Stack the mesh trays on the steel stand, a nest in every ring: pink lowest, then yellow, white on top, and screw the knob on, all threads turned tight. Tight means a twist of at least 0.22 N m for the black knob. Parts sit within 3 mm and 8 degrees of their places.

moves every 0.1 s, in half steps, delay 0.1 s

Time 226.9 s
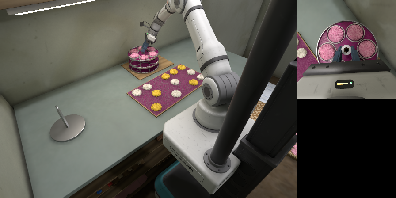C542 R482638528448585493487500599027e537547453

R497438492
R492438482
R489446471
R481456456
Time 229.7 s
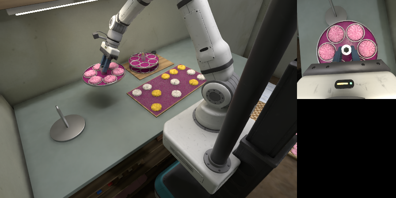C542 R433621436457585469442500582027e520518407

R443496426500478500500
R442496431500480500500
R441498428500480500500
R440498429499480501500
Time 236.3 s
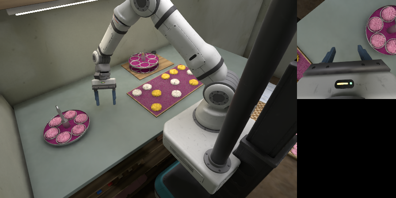C542 R445653407505587452401499488072e498532407

R617506512504468498500
R618506513506468500500
R618508513506468500500
R617506512506468500500
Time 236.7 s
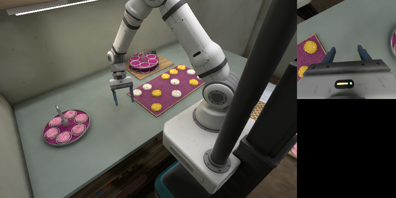C542 R466653409513589456405499469072e505527407

R615506513504470498500
R615506513503470500500
R612508513503470500500
R598512511504472501500
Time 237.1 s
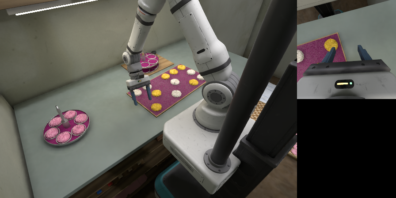C542 R492655412522590462415499448072e516521408

R578518509504478501500
R551520506503486500500
R527520503501492499500
hold
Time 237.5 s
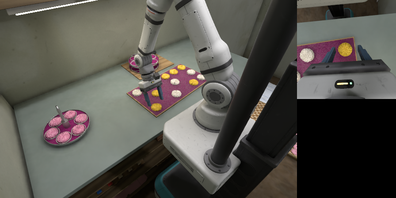C542 R503658414525591466421499439072e519520409

R503506500
hold
R500500500
hold
hold
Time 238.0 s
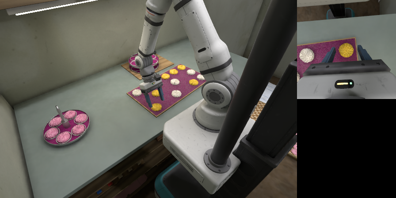C542 R504659414526591466421500438072e518521410

hold
R501510501500500500497
R501520501
R500530503
R500534503500500500497
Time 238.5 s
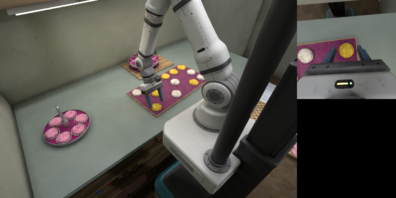C542 R504662414526591466421500438069e516522411

R500530503
R500522503500500500497
R501510501
hold
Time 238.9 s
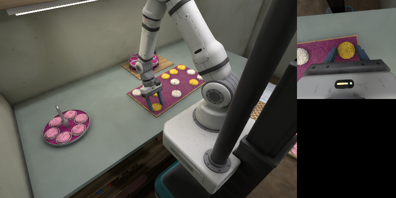C542 R504667415526590466421500438063e512526415

hold
R500498500500500500497
hold
R500500500500500500497
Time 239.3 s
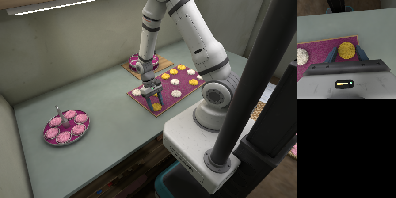C542 R504667415526590466421500438060e512526415

hold
R500500500500500500497
hold
R500500500501500501497
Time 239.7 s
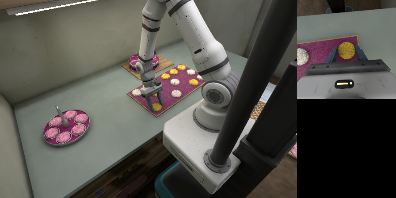C542 R504667415526590466421500438055e512526415

hold
R500500500500500500497
hold
R500500500500500500497
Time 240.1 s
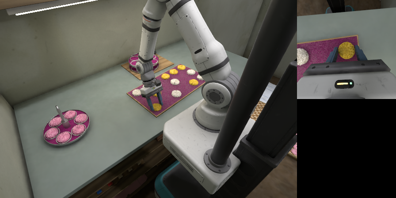C542 R504667415526591467421500438054e512526415

R500498500
R500486500
R500472503500498500497
R494454522500492500500
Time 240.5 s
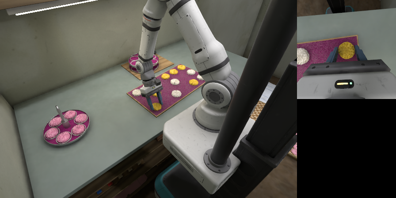C542 R504666415526591467421500438053e513525414

R487446547500484500500
R477458576500474500500
R472476596500468500500
R468486606500466497500
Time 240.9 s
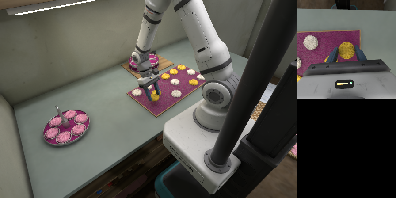C542 R500657426530591470430499428053e518522412

R467486611501466499500
R468486609501466499500
R467486608500466500500
R465488609500466500500
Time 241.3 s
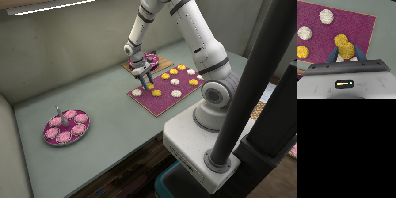C542 R493654448537590478449500414053e514527419

R465488609501466501500
R467486608503466500500
R467486608503466500500
R465486609500464500500
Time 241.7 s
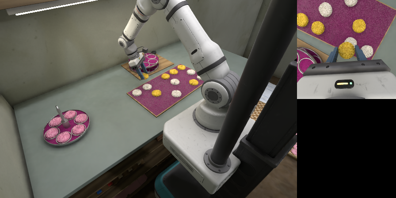C542 R486651470541591487471500404053e511535427

R465488609500464500500
R467488611501466501500
R465486609503466500500
R465486609503466500500
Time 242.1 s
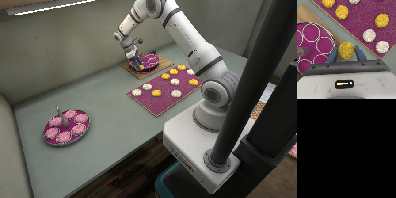C542 R478648495542591499498499400053e506547436

R467488605501466501500
R472496593501470501500
R475502578501476501500
R482512549501484499500
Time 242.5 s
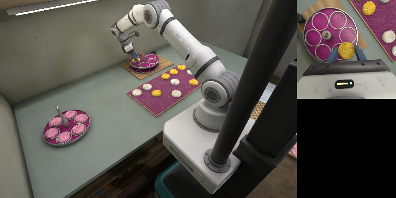C542 R473647513541591507517499402053e504557442

R490514526
R498510509
R499504501501498501500
R500500500
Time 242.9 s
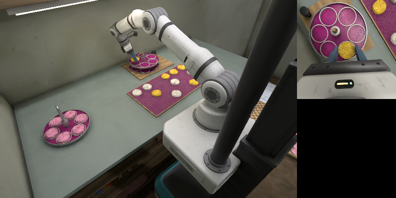C542 R471650518542591509522499403053e502564445

hold
hold
R500500500
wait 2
R500508500
R500514500
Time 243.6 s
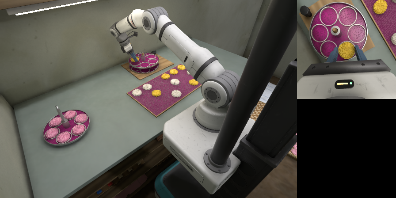C542 R470650518541591510523500403053e502564445

R500522500
R500524500
R501522499
R503514500500500500508
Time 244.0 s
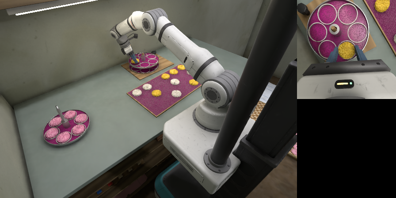C542 R470653518541591510523500403053e502566446

R500506500
hold
hold
hold
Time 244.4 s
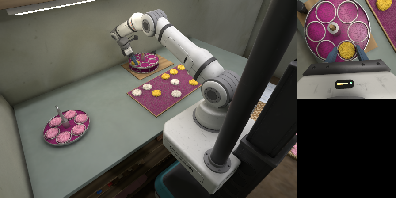C542 R470656518541591510523500403061e502567446

hold
R501484499
R505468494500500500511
R516462468500498500500
R530470438500494500500
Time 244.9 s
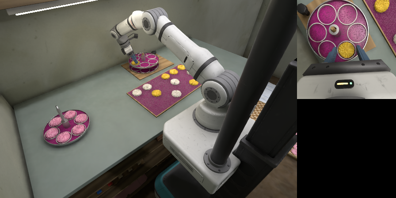C542 R472651516541591510523500403071e503561444

R541484410500490500500
R548500397500490500500
R550510391500490500500
R552512390499488499500
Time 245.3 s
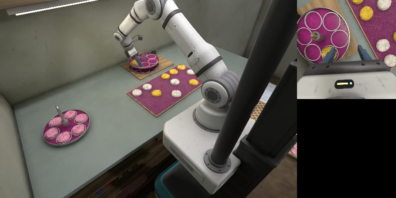C542 R480650499540591513529501404072e507546436

R552512390499488499500
R552514390499490499500
R550514391499490501500
R550512391499490501500
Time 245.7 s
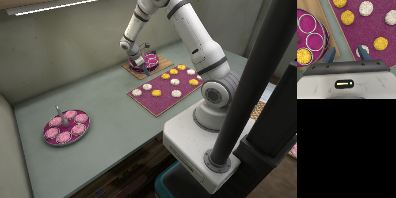C542 R490652477539591516537500407072e512532424

R550510391499490499500
R549512393499490499500
R545518403499490499500
R537522420499492499500
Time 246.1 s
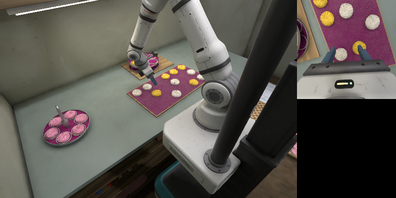C542 R500655455538591519544500410072e516523413

R525522449
R511520473499498501500
R505514491
hold
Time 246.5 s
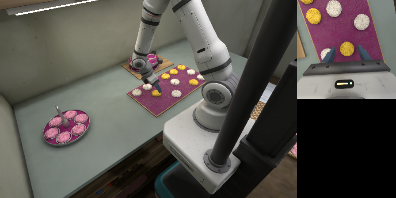C542 R505659446537591520547500412072e516521409

R500502500
hold
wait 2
R500508500500500500497
R501518501
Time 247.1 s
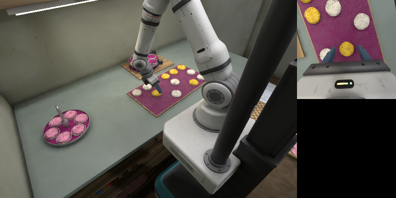C542 R505659446537591519547500412072e515522410

R503530503
R503534503500500500497
R501530501
R501520501500500500497
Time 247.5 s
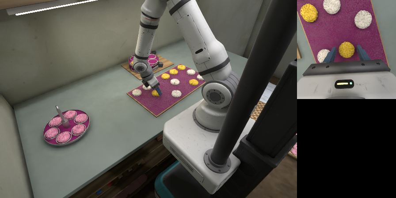C542 R506665446537591519547500412066e512525413

R501510501
hold
hold
R500498500500500500497
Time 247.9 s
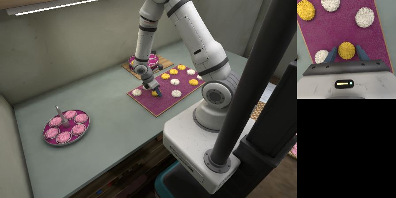C542 R506667446537591519547500412063e510527414

hold
R500500500500500500497
hold
R501500499500500500497
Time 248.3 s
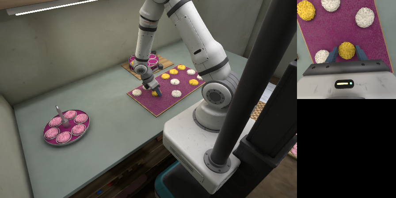C542 R506667446537591519547500412057e511527414

hold
R500500500500500500497
hold
R500500500500500500497
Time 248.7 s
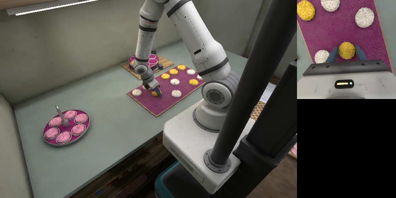C542 R506667446537591519547500412055e510527414

hold
R500500500500500500497
hold
R500500500500500500497
R500496500
R500484500
R499468504500498500500
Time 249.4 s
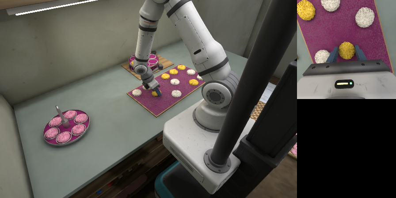C542 R506667446537591519547500412053e511527414

R493450529500490500500
R484444559500482500500
R474452590501476499497
R470466608501472499500
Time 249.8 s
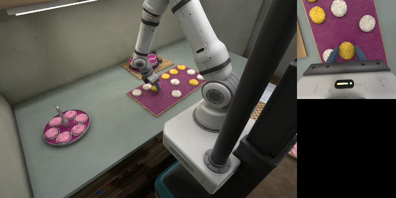C542 R503657454535591522554500416053e517522413

R467476616500468500500
R467478619500468500500
R467478619503468500500
R467476619503470500500
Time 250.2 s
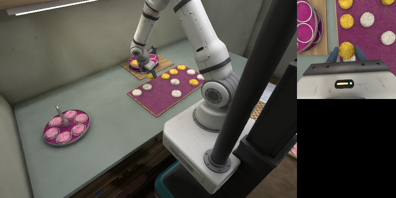C542 R497652478530591529571499429053e518526420

R466476618501470501500
R467478616501470501500
R469486605500472500500
R474494588501476499500
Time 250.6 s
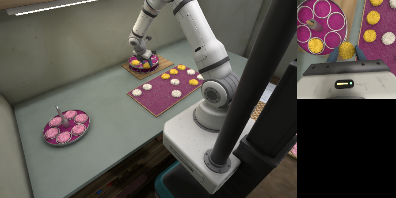C542 R490648501523591535584500446053e518531429

R482504559503484500500
R490512532501490501500
R496510513
hold
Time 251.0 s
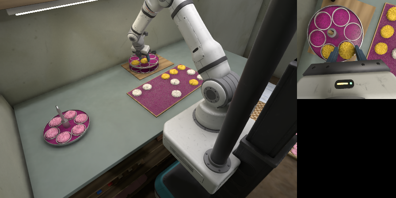C542 R486649512520591537589500454053e518535433

hold
hold
hold
R500508500
R500516500
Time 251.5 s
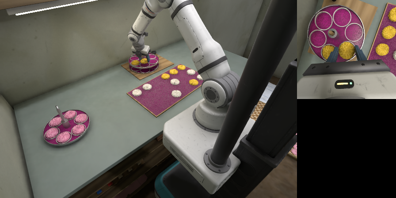C542 R486649512519591537589500455053e517536434

R501524499
R501526499
R501522499
R500514500500500500508
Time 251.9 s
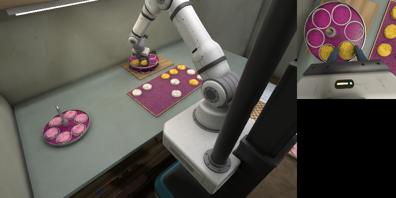C542 R486654512519591537589500455053e516538435

R500506500
R500502500
hold
hold
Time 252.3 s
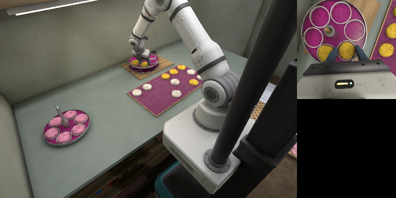C542 R486656512519591537589500455061e516538436

hold
R500488500
R504476498500500500511
R519462488500504500500
R540460474500508500500
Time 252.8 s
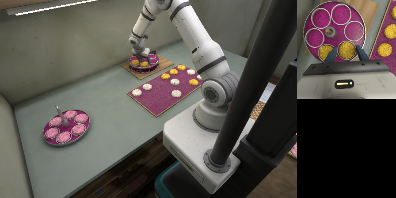C542 R487653512519591537589500455067e517537435

R565474459500514500500
R581494450500516500500
R589508443500518500500
R589510443500518500500
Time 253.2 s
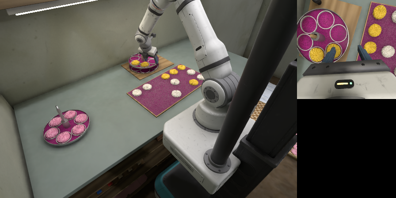C542 R500649504522591535584500446072e523529430

R587514444500518500500
R583520448499516499500
R563534460499514499500
R541544473500512500500
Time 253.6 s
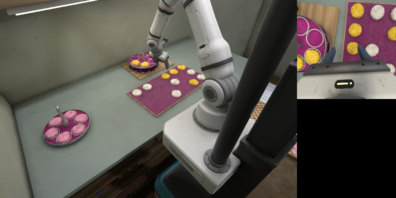C542 R518652493526591532577500437072e530524426

R521540486
R508526494499504499500
R501512499
hold
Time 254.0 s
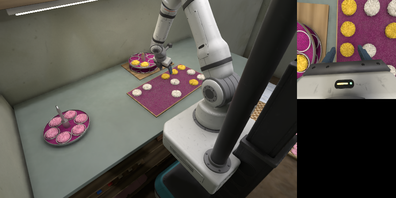C542 R522659490528591531574500433072e529526430

hold
hold
R500500500
hold
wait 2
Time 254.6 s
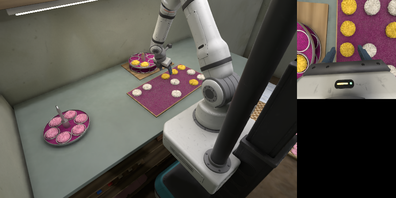C542 R521659490528591531574500433072e529526430

R500508500500500500497
R501518501
R501530501
R503534500500500500497
R501530499
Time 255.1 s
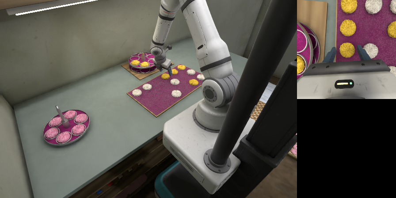C542 R522663490528591531574500433069e528528432

R501520499501500501497
hold
R500502500
hold
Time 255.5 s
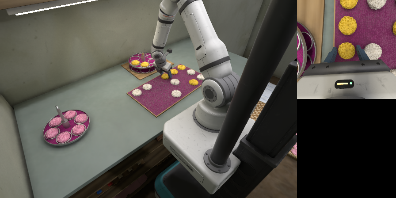C542 R522667490528591531574500433063e527531434

R500500500500500500497
hold
R500498500500500500497
hold
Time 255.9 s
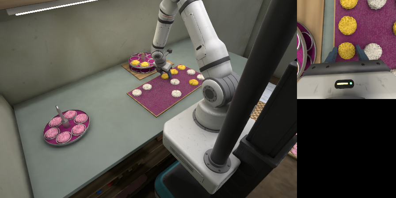C542 R522667490528591531574500433060e527531434

R500500500500500500497
hold
R501500499500500500497
hold
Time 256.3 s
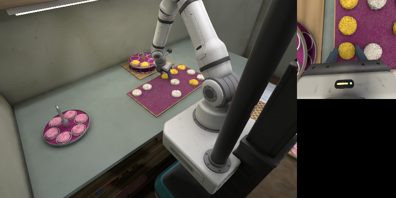C542 R522667490528591531574500433055e527531434

R500500500500500500497
hold
R500500500500500500497
hold
R500500500500500500497
R500498500
R500488500
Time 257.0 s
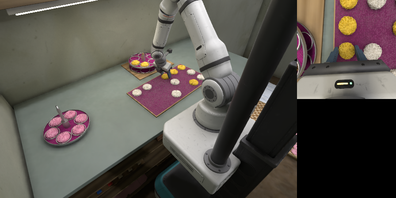C542 R522667490528591531574500433053e527531434

R500472503
R499446510500498500500
R496428526500494500500
R488430554500492500497
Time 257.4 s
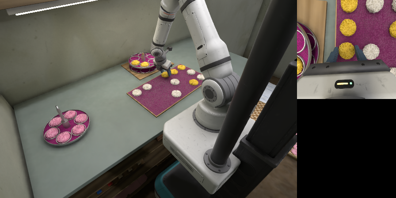C542 R522662491528591531575500433053e529528431

R483448582499492499500
R479468600499490499500
R477478606500490500500
R468480603503490500500
